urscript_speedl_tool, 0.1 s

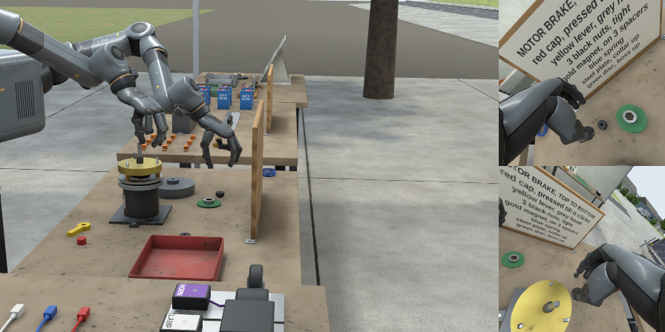R -246 371 1573, 2 100 0, 87 -2 -50, 30, tips 17 24 124, 26 70 124, 6 70 125, -13 40 66. L -79 481 1783, 0 100 0, -99 0 13, 48, tips 17 -15 123, 27 -79 124, 6 -79 124, -13 -40 67. Base. Camera 591, 0 27 96, 100 -1 0

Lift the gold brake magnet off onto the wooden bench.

speedl(in_tool([0.050, -0.145, -0.039, -0.01, 0.00, 0.52]), a=5) # right
rq_move(176) # right
set_thumb([0.000, 0.000, 0.000]) # right
set_index([0.000, 0.000, 0.000]) # right
set_middle([0.000, 0.000, 0.000]) # right
set_ring([0.000, 0.000, 0.000]) # right
speedl(in_tool([0.000, 0.000, 0.000, 0.00, 0.00, 0.00]), a=5) # left
rq_move(126) # left
set_thumb([0.000, 0.000, 0.000]) # left
set_index([0.000, 0.000, 0.000]) # left
set_middle([0.000, 0.000, 0.000]) # left
set_ring([0.000, 0.000, 0.000]) # left
set_base([0.000, 0.000, 0.00])
